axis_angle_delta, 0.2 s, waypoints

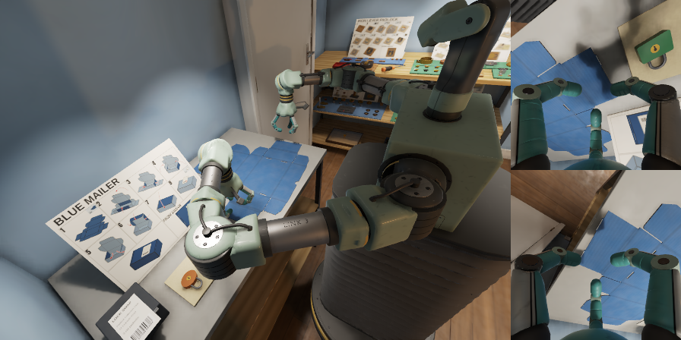R 553 -281 74, -1 9 -100, -7 99 9, 46, tips 0 -32 132, 27 16 133, -27 16 132. L 502 219 78, 0 -8 -100, -6 99 -8, 46, tips 0 31 133, 27 -15 132, -27 -15 132. Base. Camera 94 582 677, 48 -59 -65, -84 -53 -13

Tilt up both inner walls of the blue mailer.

right position: -0.3 0.0 -0.5; gripper: 4.6; thumb: 0.0 0.0 0.0; index: 0.0 0.0 0.0; middle: 0.0 0.0 0.0
left position: 1.0 0.7 -0.8; rotation: 0.34 -0.91 0.22 0.1; gripper: 4.6; thumb: 0.0 0.0 0.0; index: 0.0 0.0 0.0; middle: 0.0 0.0 0.0
base: 0.0 0.0 0.0
